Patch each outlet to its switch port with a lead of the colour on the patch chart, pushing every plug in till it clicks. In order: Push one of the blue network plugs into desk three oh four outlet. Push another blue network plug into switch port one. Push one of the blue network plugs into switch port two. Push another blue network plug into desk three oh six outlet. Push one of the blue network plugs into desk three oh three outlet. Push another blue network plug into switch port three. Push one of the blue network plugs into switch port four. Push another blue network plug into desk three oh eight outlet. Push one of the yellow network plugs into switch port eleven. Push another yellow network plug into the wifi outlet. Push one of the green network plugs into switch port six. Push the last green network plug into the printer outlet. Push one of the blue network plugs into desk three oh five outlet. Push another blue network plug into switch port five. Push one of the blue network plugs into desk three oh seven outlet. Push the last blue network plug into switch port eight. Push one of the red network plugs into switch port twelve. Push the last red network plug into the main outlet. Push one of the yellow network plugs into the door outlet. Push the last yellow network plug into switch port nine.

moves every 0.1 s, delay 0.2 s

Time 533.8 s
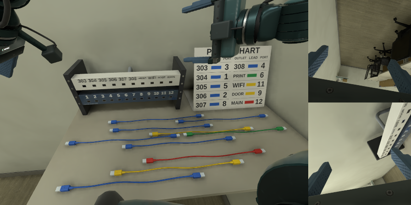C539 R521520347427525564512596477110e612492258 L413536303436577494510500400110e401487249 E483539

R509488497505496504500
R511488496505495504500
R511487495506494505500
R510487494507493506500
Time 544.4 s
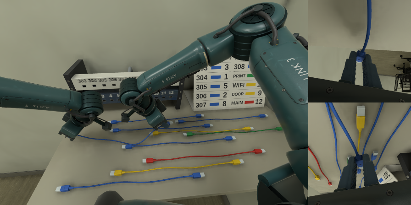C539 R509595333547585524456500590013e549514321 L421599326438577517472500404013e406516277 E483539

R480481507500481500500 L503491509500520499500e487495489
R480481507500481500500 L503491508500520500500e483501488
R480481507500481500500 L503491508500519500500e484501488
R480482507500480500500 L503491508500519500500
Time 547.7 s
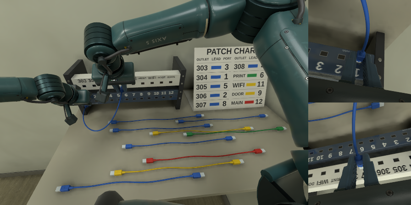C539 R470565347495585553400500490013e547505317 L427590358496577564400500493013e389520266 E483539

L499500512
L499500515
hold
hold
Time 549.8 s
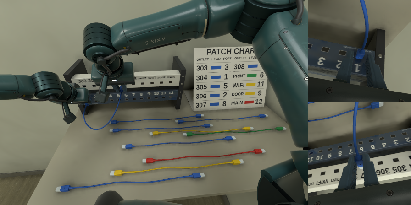C539 R468565347495585553400500491013e543506317 L427585355497576565400501494024e387516261 E483539

R447505501 L475485464e474503460
R447505503499500501500 L470485463500499501506e473507455
R456506508 L468486462e475509451
R469508512 L468486461500500500506e479509448
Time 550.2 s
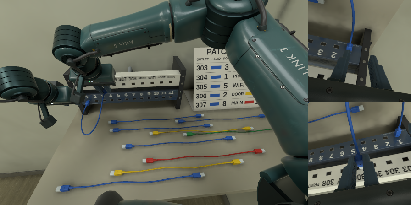C539 R450567347495585552400500491013e524510313 L419578341496577564400501493038e377516245 E483539

R484508514 L468486461499499500500e480519447
R494506512 L468486462499499500506e484525449
R499503507 L468487462
L468486462500499500506
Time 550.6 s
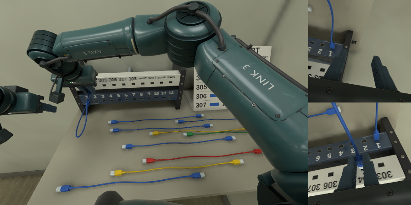C539 R439570352495586551400499491013e515516311 L405572325495576564400500491050e369523223 E483539

L469486463
L471488466
L477491474
L485494483
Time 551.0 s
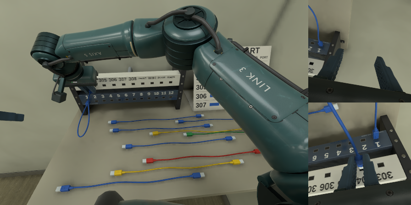C539 R438571353494586551400499491013e515516312 L392566310494576565400500490058e367535203 E483539

L492497492
L497499498499500501503
hold
hold
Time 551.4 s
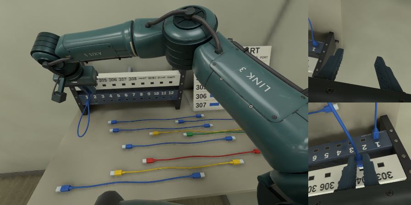C539 R438571353494586551400499491013e515516312 L387564303494576564400500490058e368539198 E483539

hold
hold
R500501503498500500500
R500501505497500500500
R500501506497500500500
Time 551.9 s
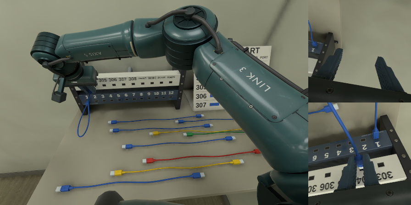C539 R438571353494586551400499491013e515516312 L387564303493577564400499490061e368539198 E483539

R500500506
R500500507
R499500508
R499500509
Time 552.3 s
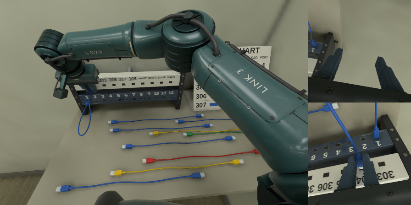C539 R439571355494588548400499491013e514518312 L387564303493577564400499490061e368539198 E483539

R499500511
R499501513501500500500
R499501515
hold
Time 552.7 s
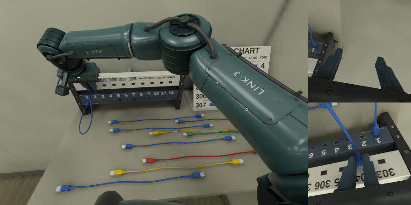C539 R438571358495588547400499491013e513519312 L387564303493577564400499490061e368539199 E483539

hold
R500501504
R500501499
R500501498 L499501501
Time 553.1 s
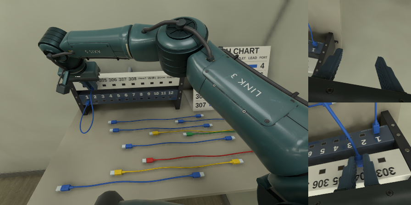C539 R438571359495588547400499491013e512519312 L387564303493577564400499490061e368539199 E483539

hold
R500500498
hold
R500500498499500500510
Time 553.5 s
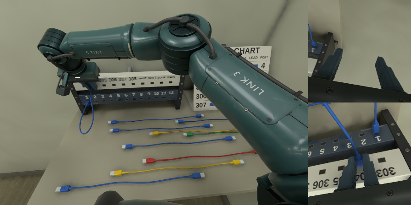C539 R438571358494587549400499491013e513519312 L387564303493577564400499490061e368539198 E483539

hold
hold
hold
hold
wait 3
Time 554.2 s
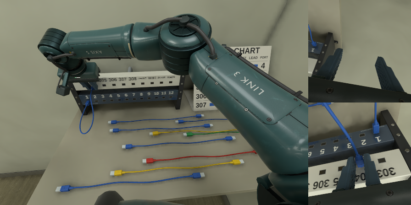C539 R438571358494587548400499491023e513519312 L387564303493577564400499490061e368539198 E483539

hold
R501496496
R502491492 L501500500500499500497
R507486487500502500500 L505500502500497500500
R514484484500504500500 L511501506500494500494
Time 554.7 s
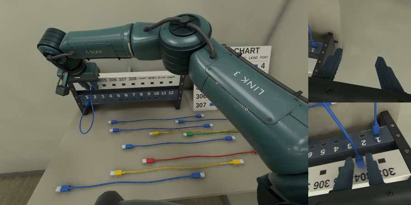C539 R438570357494587548400499491023e514517312 L387564303493577564400499490061e368539198 E483539

R527488485500509501500 L521502511500489499500
R540494487500514501500 L529503515500485499494
R550500490500517501500 L534503517500483500500e503462546
R555503491501519501500 L535503518501481500495e509458554
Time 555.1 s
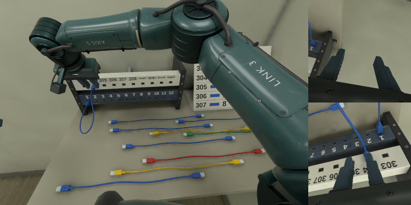C539 R446565351498587549400498500023e523510313 L393565306487577563402500479049e367532208 E483539

R557504492501519501500 L535502518501480500500e516458560
R557504492500519501500 L536503518501481499494
R558504492500520501500 L536502519501481499500
R557504491500520501500 L536503519501481499495
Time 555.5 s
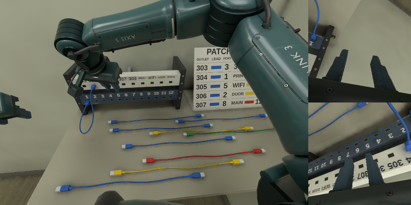C539 R468565347509586550403496525023e539505316 L408566314471577557411501454038e373515232 E483539

R557504491501520501500 L536502519501481499500
R557503492501520500500e537493497 L536503519501481499495
R557503492501520500500e537494495 L536503518501481499500
R557504492501520500500e539497494 L536504518501481500497
